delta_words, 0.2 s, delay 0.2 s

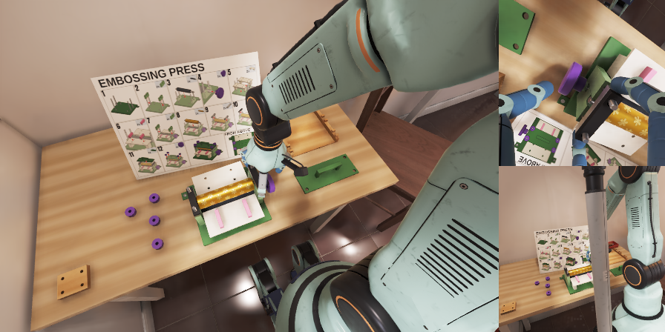R 35 534 281, -2 100 -1, -93 -2 -38, 79, tips 0 -46 147, 44 21 147, -43 20 147. Base. Head -22 60. Camera 642, 0 87 50, 100 0 0

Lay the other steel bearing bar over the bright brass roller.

R down 11 close 15t500500500i489498499m511499499 B500500500 E500499
